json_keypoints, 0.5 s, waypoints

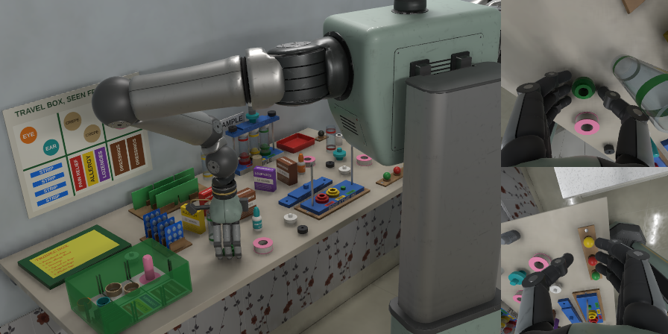R 486 -323 986, 0 1 -100, -98 -20 0, 33, tips 0 -27 145, 23 24 146, 0 24 146, -23 24 146. L 314 317 923, -1 0 -100, 91 -42 0, 42, tips 0 30 145, 23 -28 147, 0 -29 147, -23 -28 146. Base. Camera -948 741 1759, 84 -33 -42, -39 -92 -6
{"right": {"points": [486.1, -324.0, 1105.9, 512.4, -317.8, 986.0, 460.2, -328.3, 985.8], "thumb": [0.0, -26.5, 144.6], "index": [23.0, 24.4, 146.2], "middle": [0.0, 24.4, 146.2], "ring": [-23.0, 24.4, 146.2]}, "left": {"points": [314.8, 317.4, 1042.9, 342.4, 304.4, 922.7, 286.0, 330.3, 923.0], "thumb": [0.0, 30.3, 145.0], "index": [23.0, -28.0, 146.6], "middle": [0.0, -29.5, 146.8], "ring": [-23.0, -28.1, 146.4]}, "base": [0.0, 0.0, 0.000]}

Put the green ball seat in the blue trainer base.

{"right": {"points": [486.1, -324.2, 1105.9, 512.6, -317.9, 986.0, 460.0, -328.5, 985.8], "thumb": [0.0, -26.2, 144.7], "index": [23.0, 24.8, 146.3], "middle": [0.0, 24.8, 146.3], "ring": [-23.0, 24.8, 146.3]}, "left": {"points": [315.4, 317.2, 1042.6, 331.8, 309.3, 922.6, 298.4, 324.6, 922.7], "thumb": [0.0, 17.6, 142.7], "index": [23.0, -20.5, 145.7], "middle": [0.0, -20.7, 145.6], "ring": [-23.0, -20.6, 145.5]}, "base": [0.1, 0.0, 0.000]}
